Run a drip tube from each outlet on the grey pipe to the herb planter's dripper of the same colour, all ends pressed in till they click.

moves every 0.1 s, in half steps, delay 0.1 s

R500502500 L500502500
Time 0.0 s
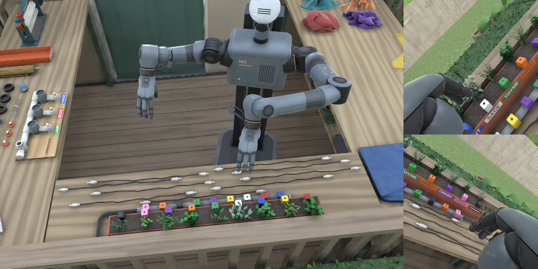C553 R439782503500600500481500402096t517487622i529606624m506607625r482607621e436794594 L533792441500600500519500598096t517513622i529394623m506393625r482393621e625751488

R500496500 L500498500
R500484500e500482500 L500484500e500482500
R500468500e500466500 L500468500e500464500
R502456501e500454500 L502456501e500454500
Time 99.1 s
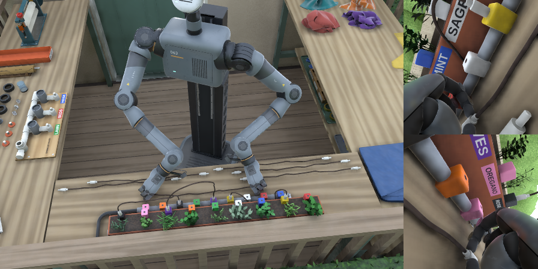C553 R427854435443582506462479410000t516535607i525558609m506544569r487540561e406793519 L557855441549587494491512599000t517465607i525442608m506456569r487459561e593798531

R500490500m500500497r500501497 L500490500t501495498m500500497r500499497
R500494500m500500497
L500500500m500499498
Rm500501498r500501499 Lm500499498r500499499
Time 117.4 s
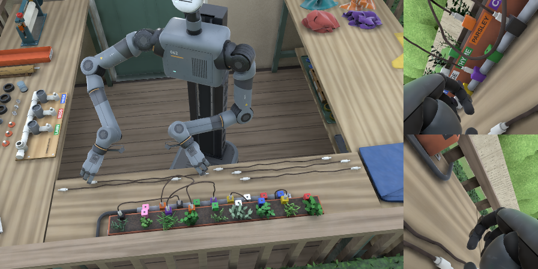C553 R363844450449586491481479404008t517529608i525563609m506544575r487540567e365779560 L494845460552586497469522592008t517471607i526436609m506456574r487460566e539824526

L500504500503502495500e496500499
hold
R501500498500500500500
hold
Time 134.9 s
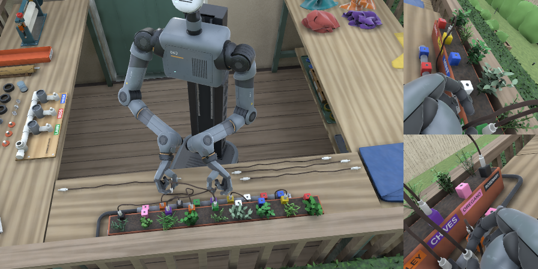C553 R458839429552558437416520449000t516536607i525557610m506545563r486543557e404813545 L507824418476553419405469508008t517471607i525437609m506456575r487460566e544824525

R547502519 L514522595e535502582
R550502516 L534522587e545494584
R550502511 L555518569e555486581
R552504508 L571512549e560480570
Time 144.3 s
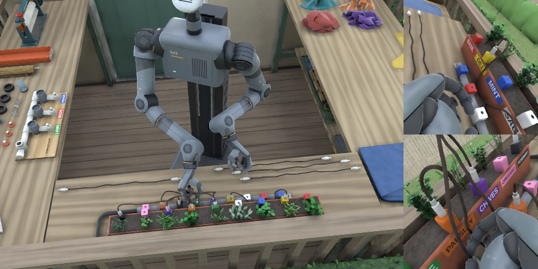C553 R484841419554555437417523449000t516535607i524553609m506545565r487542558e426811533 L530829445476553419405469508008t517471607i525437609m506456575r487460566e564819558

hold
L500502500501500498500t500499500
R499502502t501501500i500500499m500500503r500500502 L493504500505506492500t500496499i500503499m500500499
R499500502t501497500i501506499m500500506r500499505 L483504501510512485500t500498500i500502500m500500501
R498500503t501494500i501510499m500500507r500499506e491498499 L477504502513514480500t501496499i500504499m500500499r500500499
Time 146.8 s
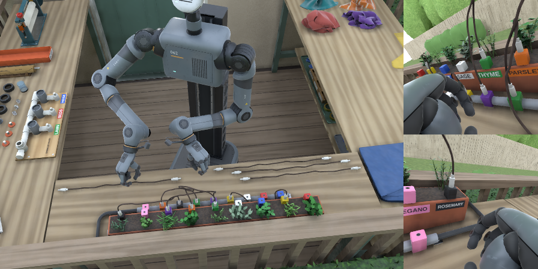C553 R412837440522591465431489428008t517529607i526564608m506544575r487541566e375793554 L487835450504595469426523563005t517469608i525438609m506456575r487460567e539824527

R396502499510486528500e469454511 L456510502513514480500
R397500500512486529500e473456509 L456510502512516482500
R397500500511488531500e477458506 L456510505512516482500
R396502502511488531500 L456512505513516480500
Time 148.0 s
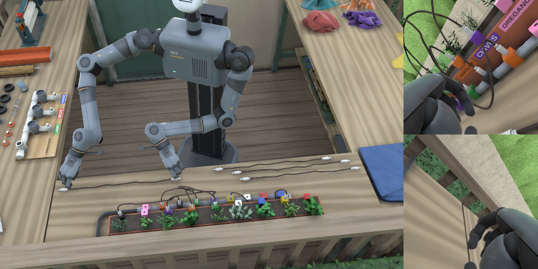C553 R343838441466593487470476408008t517529607i526564608m506544575r487541566e363772556 L463842453540591489465526590005t517469608i525438609m506456575r487460567e518818514

R438528500512486529500 L488520500512514482500
R463536502512486529500 L493520500513516480500
R483534501509488527500 L497516501512514482500
R497526501505492518500 L500510500508508488500
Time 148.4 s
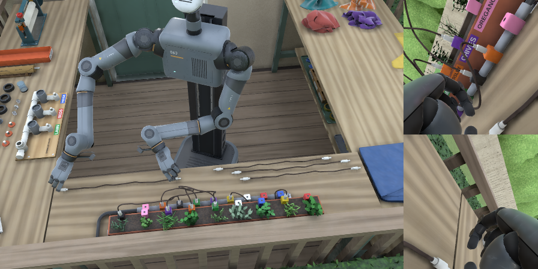C553 R331843441448585490485479403008t517529607i526564608m506544575r487541566e365774553 L461846453552585492479522595005t517469608i525438609m506456575r487460567e515817511

hold
hold
hold
hold
R500514500t500502500i500498500 L500516500e504498493
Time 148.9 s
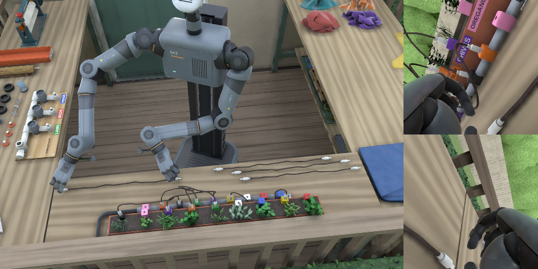C553 R330845441443582490488479403008t517529607i526564608m506544575r487541566e366777552 L461846453555583493481520596005t517469608i525438609m506456575r487460567e514816511

R502528501t501503499m500500499 L499528502e504498493
R503534499t500501500m500501500 L498532499
R503532499t501503499i500498499m500500499 L498532499
R502530501t501507498i500494497m500500497r500500497 L499530502
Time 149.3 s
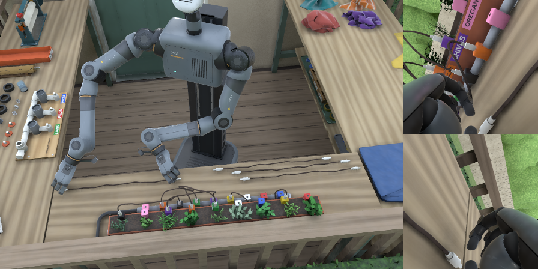C553 R330849441444582490488479403005t517531607i525562608m506544574r487541566e368779551 L461851453555583493481520596005t517469608i525438609m506456575r487460567e515816510

R502526501t500499500i500499500m500499500r500499500 L499524502e505498496
R500518500i500502502m500500501r500500501 L500518500
R500514500500498500500t499496502m500500502r500500502 L501514498502502501500
R500510500 L500510500
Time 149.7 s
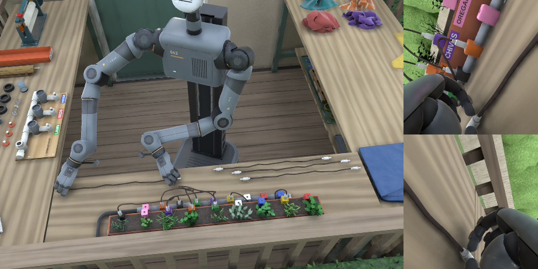C553 R331855441444582490488479403002t518533606i525560608m506543574r487540566e370783550 L461855453555583493481520596005t517469608i525438609m506456575r487460567e515816510

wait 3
Rt500499500 Lt501501501
hold
Rt500506500i499495500 L503504499t501495501i500505500
R498502499t500505501 L504504501t501495500
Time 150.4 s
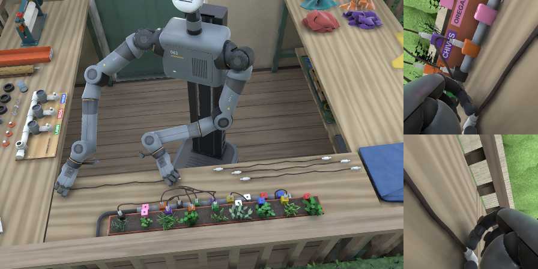C553 R331855441444582489489479403005t517531607i525562609m506544575r487540567e370783550 L461856453554584493482519596005t517468607i525438609m506456575r487460567e515816510

Ri499495499 L506504499i499506500
Rt501500499i500498498 Lt501500499i500503498
Rt502505496i500494496m500500498r500500498 Lt501495497i500506496m500500498r500500498
Rt502509494i499491494m500500497r500500497 Lt501490494i499510493m500500497r500500497
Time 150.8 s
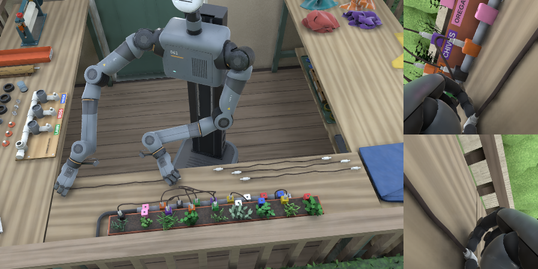C553 R330855441444582489489479403000t517534608i525558609m506544575r487540567e370783550 L461856453554584493482519596000t517466608i525442610m506456575r487460567e515816510

Rt501506497i500495497 Lt502489494i499510494m500500497r500500497
Rt501503499i500496498m500500497r500500497 Lt502493497i500507497m500500497r500500497
R500498500m500500497r500500497 L502500501t502497499i500504498m500500497r500500497
R500496500m500500497r500500497 L502496501m500500497r500500497
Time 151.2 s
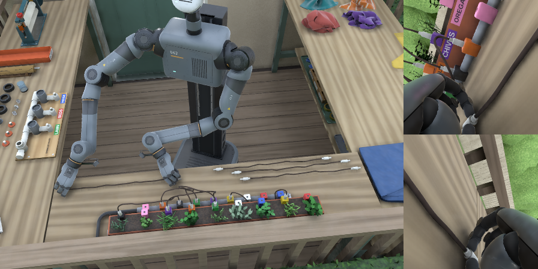C553 R330855441444582489489479403000t517535607i525558608m506544571r487540564e370783550 L461856453554584493482519596000t516465607i525442609m506456571r487460563e516816510

R498494499t501504499i500495498m500500497r500500497 L500494500m500500497r500500497
R497492501 L500492500t502495498i500505497m500500497r500500497
R499490502m500500497r500501497 L500490500m500500497
R500488500 L501488498m500500497r500499498
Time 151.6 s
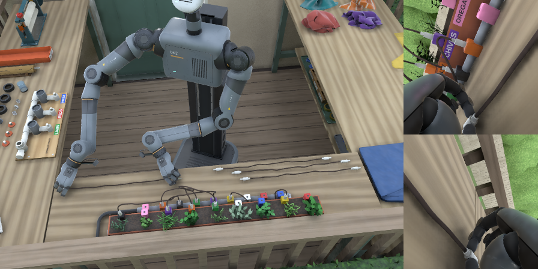C553 R330854441444582489489479403000t517534607i525558609m506544568r487540560e369782550 L461855453554584493482519596000t517466607i525442609m506456567r487460560e516816510

R500492500t501505498m500500497r500501498 L501492498
hold
Li500505498m500499499r500499499
Ri500495498m500501499r500501499
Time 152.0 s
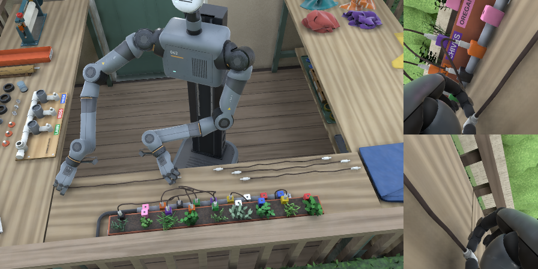C553 R330852441444582489489479403000t517535607i525558609m506544565r487542557e369781551 L461853453554584493482519596000t517466607i525442609m506456565r487459558e516816510

hold
R504490501t501507497i500493496 L503492502496496507500t501492497i499507496r500499499
R512472500t501508497i499492496e487474506 L511476502490490520500i499508496
R515454503497504493500e481462511 L515462503488486530500
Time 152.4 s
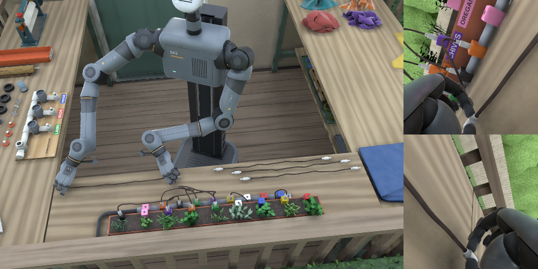C553 R331851441444582489489479403000t517535607i525558609m506545564r486543557e368781551 L461852453553585493481520596000t517466607i525443609m506455564r487458557e516816510

R515440503490510482500 L517452504485484533500t502492497
R517432504485516471500 L513442502485484533500
R521430504486516467500 L505436503486484532500t503491497i499509495
R536436504486516467500 L496430502486484532500t503492497i499508495e494506517
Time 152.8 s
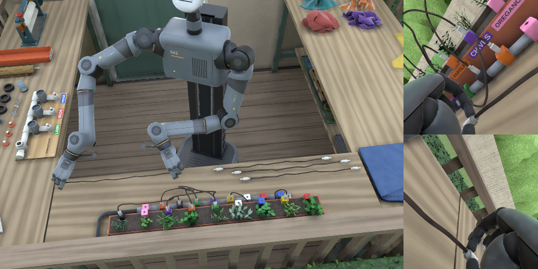C553 R334839442453587487479475405000t516535607i525558609m506545564r486543556e364773555 L464842453533594488465523591000t516465607i525443609m506455564r486457556e522819513

R552446505485516469500 L487430501485484531500e477504521
R568458509486516470500 L474434500485484531500t503491496i499509494e466498516
R576470509486516470500 L463440498486484532500t503490495i499511493
R580480509486516467500t502509496i499490494e496496517 L454446497486486532500t503492497i499509495m500500499
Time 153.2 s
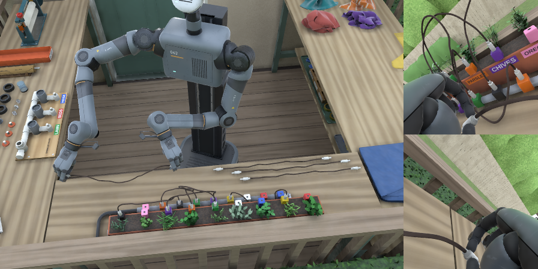C553 R345827443473594481463472412000t516535607i525558609m506545564r486543556e361767561 L460827453512597481449522583000t516465607i525442609m506455564r486457556e518819516

R580484509486516467500t502508497i499491495e497498515 L448454495485486531500e462484489
R582484510485516469500 L444458490485484531500e466478475
R583484509485516469500 L444460483486484532500t503491496i499510494e471474464
R584486507486516467500t503507497 L449464472485484533500e478472457
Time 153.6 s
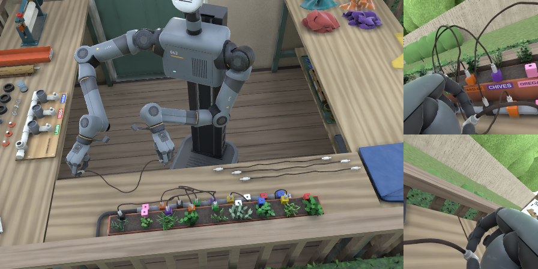C553 R363822444493596473446473420000t516536607i525558610m506545564r486543556e361768565 L449816451492595471435517574000t516465607i525443610m506455563r486457556e510816514

R583488504487516468500 L455468459485486533500t503490495i499511493e487472454
R582488496486514470500 L466476447485486533500t504488494i499513492e497472450
R581486486485514469500 L478482435485486533500t504486493i499515490e507474449
R577488474485516469500t502508497i499490494 L488490430486486532500t505484492i499516489e512480460
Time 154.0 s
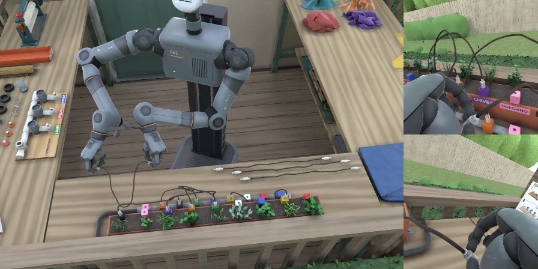C553 R382819445511592462431480430000t516535607i525558610m506545564r486543556e362772565 L438809443474587459424507564000t516465607i525443609m506455563r486457556e507810505

R569490457485516469500 L498496427486484532500t505482490i499518487e511488476
R555498441486516470500t503510495i499489492 L502502427485484533500e510496488
R541506429486516470500t504512494i499487491 L504508428485486533500e510500492
R530524431485516469500t504514493i499485490 L505518429485486533500e510502495
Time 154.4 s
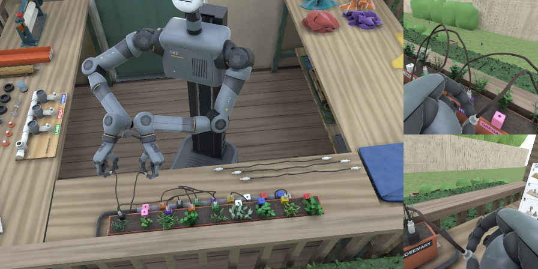C553 R396816436527583450420490441000t516535607i525558610m506545564r486543556e367782558 L436807427460574447417494555000t515464607i525443609m506455563r486457556e509807499

R523550443483514467500t504516492i499484489 L505528434484484532500e509502497
R516568465485516469500t505517491i499482487 L506536444488488526500
R508576488485516469500 L502540456
R503570502485516469500 L501540472
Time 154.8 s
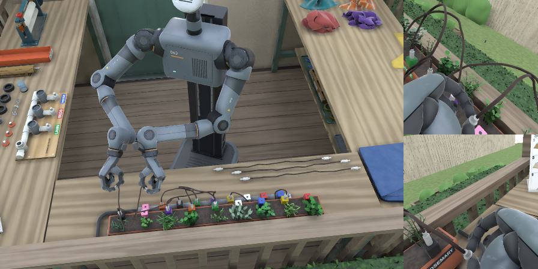C553 R402824423539568438413505451000t515536607i525558610m506545564r486543556e376793551 L437811412451558435414480547000t515464607i525443609m506455563r486457556e511807498

R501562510485516469500e535550527 L501538484t506484492i499516489
R499548509488512475500t504513494i499485490m500500499 L501534491t505486493i499515490
R500536507493506488500t504509496i499489493r500501499 L502528494t504491496i499511493r500499499
R501522503t503507497i499491494 L501520498t504493497i499509494
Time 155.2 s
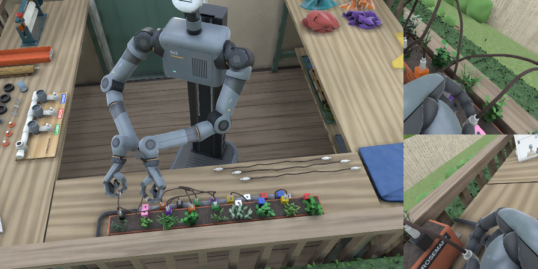C553 R402836424545552428411519459000t515536607i525558610m506545563r486543556e384804556 L437819407451557435414480547000t516464607i525443610m506455563r486457556e511807497

hold
Rt503507497 L500502500r500500501
hold
hold
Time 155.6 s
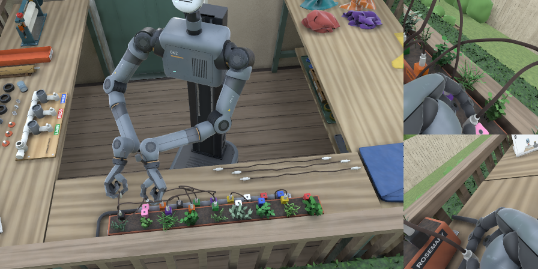C553 R402839424545551427411520460000t516535607i525558610m506545563r486544556e385806556 L437821407451557435414480547000t517465607i525443609m506455563r486456556e512807498

hold
hold
L495502490496500502500
L487504480495500504500
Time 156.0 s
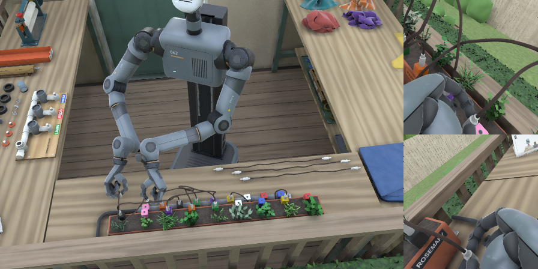C553 R402839424544551427411520460000t516535607i525558609m506545563r486544556e385806556 L437821407451557435414480547000t517465607i525443609m506455563r486457556e511807497

L484504473494500506500
L484504473494500506500
L488510478494500506500
L491512485494500506500
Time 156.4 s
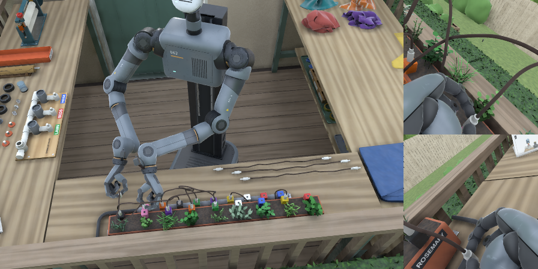C553 R402839424544551427411520460000t516535607i525558609m506545563r486544556e385805556 L434822401449552432415479548000t517465607i525443609m506455563r486457556e509805495

L495510492
L499504497
hold
hold
L502504501
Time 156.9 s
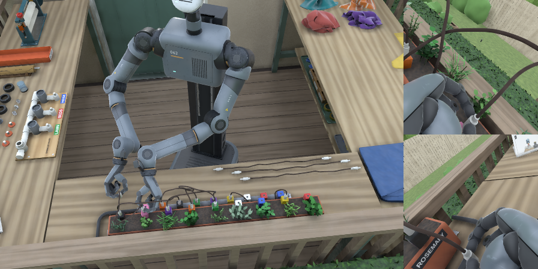C553 R402839424544551427411520460000t516535607i525557609m506545563r486544556e385805556 L433823399448550431415478548000t517465607i525443609m506455563r486457556e508804495

hold
L500506500
L500506500
L500508500
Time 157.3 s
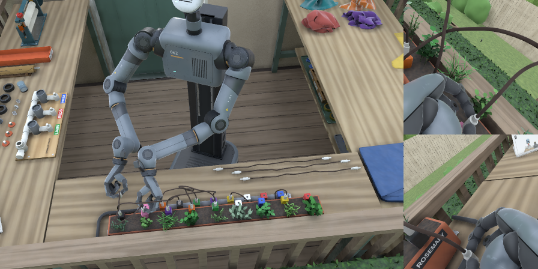C553 R402839424544551427411520460000t516535607i525557609m506545563r486544556e385805556 L433823399448550431415478548000t517465607i525443609m506455563r486457556e508804495

L502510501
L501512503501500498500
L501512503502500497500
L500510500506500494500
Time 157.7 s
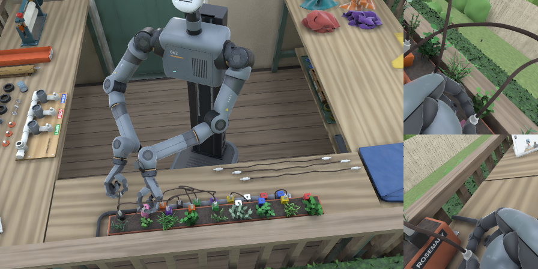C553 R402839424544551427411520460000t516535607i525558609m506545563r486544556e385805556 L433825400448551431415478548000t517465607i525443609m506455563r486457556e508804495

L500510500510500492500
hold
L501504503
hold
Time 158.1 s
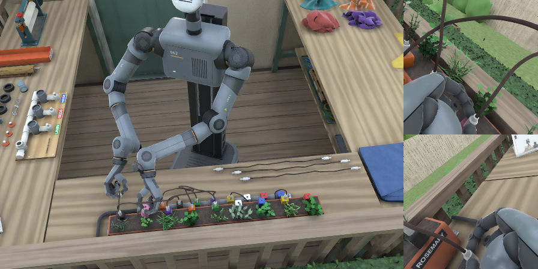C553 R402839424544551427411520460000t516535607i525558609m506545563r486544556e385805556 L433827400450556434414479547000t517465607i525443609m506455563r486457556e506803495

hold
hold
hold
hold
hold
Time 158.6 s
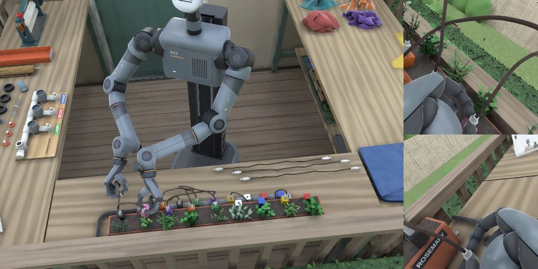C553 R403839424544551427411520460000t516535607i525558609m506545563r486544556e385805556 L433827400450556434414479547000t517465607i525443609m506455563r486457556e507803495

hold
L500504500t502494498i500507496
Lt501498499i500502499
L500504500t500501500i500499500
Lt500502500i500498500
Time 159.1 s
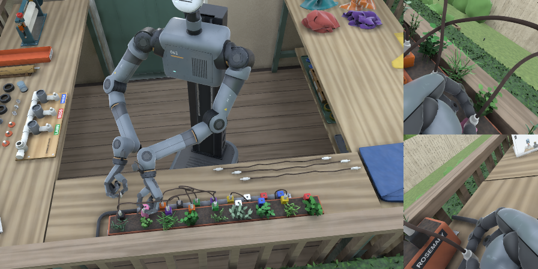C553 R403839424544551427411520460000t516535607i525558609m506545563r486544556e385805556 L433827400450556434414479547000t517466608i525442609m506455563r486457556e507803495

L501500498502500504500t500502500i500498500
L501492498503500507500t500503500i500497500
L499484497504500512500t500504500i500496500
L498480499506500516500e508500495
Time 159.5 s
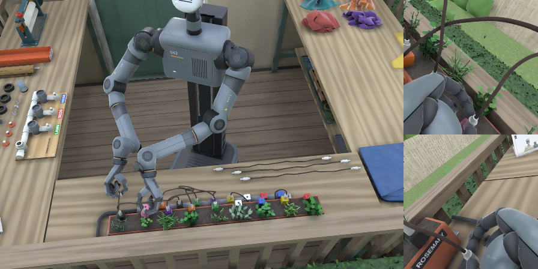C553 R402839424544551427411520460000t516535607i525558609m506545563r486544556e385805556 L433826400448555434415476547005t517468608i525439609m506455563r486457556e507803495

Rt503507498i499490493m500500501r500499501 L500488500505500510500t500501500m500501505r500502504
Lm500502507r500501505
Lm500501508r500501505
Lm500500506r500501505
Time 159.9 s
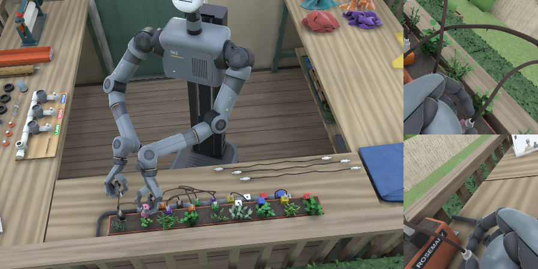C553 R402839424544551427411520460000t517535607i525557609m506545563r486543556e385805556 L433823399445553436417469546007t517470608i525437609m506457568r487458560e508803495

Lm500499505r500501504
Lr500501504
Lm500500502
Lt501498500i500503499
L500498500t500496500i499506499
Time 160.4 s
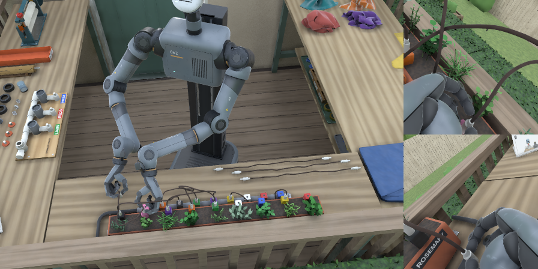C553 R402839424544551427411520460000t517535607i525557609m506545564r486543556e385805556 L433823399445553436417469546007t517470608i525437609m506456574r487459566e508803495

Lt500496500
Lt500497500i500505500
L500504500t500498500i499505500
Lt500497500
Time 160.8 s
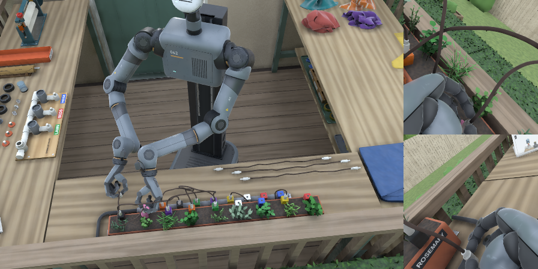C553 R402839424545551427411520460000t517535608i525557609m506545564r486543556e385805556 L433823399445553436417469546000t517466608i525443609m506456575r487459566e508803495

Lt500497500i499505500
Lt501498498i500502498
L500504500t501491496i499509495m500500497r500500498
L500508500t503485492i499514491r500500497
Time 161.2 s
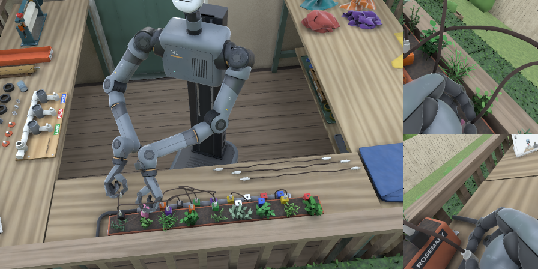C553 R403839424544551427411520460000t517535608i525557609m506545564r486543556e385805556 L433823399445553436417469546000t517465608i525446609m506456575r487459566e508803495

L500512500t502486493i499513492m500500497
L502520501t502488494i499511493m500500497r500500497
L504530501t503486493i499512492m500500497r500500497
L506540502t503485492i499513491m500500497
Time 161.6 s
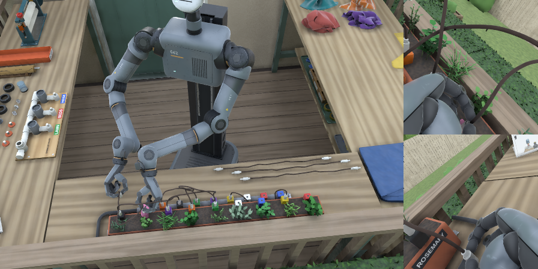C553 R403839424544551427411520460000t517535608i525557609m506545564r486543556e385805556 L433823399444552435417469546000t516465607i524447609m506456571r487459563e508803495

L506546502t503484492i499514491m500500497r500500497
L506548502m500500497
Lm500500497r500499497
hold
